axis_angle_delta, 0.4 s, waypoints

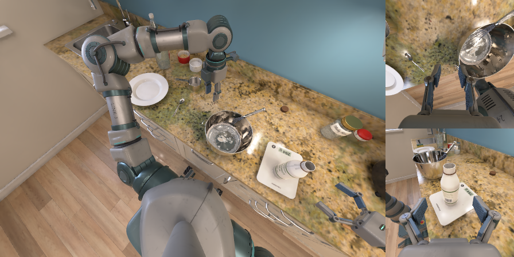R 362 -333 162, 35 87 -34, 93 -37 0, 96. L 441 186 222, -3 -9 -100, -34 -94 9, 40. Base. Camera 102 34 644, 35 26 -90, 59 -80 0

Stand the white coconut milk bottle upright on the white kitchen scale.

done
